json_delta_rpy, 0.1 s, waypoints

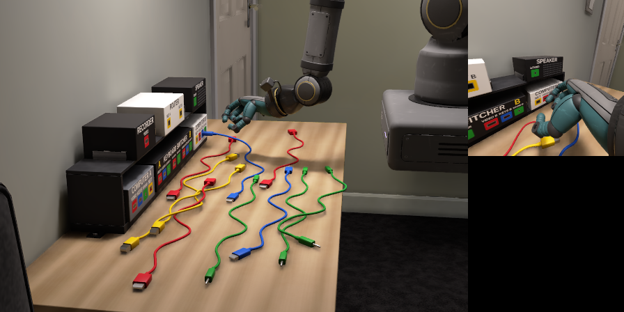R 504 -188 837, 72 26 -65, 48 -86 19, 15, tips 14 20 91, 14 59 92, 5 37 63. Base. Camera 239 1168 1165, 17 -95 -28, -98 -18 -1

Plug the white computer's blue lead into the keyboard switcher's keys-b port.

{"arm": {"position": {"x": -21.2, "y": 70.7, "z": -1.4}, "rotation": {"roll": -0.6, "pitch": 0.8, "yaw": 19.4}, "thumb": {"thumb_x": 0.2, "thumb_y": -0.2, "thumb_z": 0.3}, "index": {"index_x": 0.0, "index_y": 0.1, "index_z": 0.1}, "middle": {"middle_x": -0.3, "middle_y": 0.2, "middle_z": -0.6}}, "base": {"forward": 0.8, "left": 0.0, "turn_left": 0.0}}
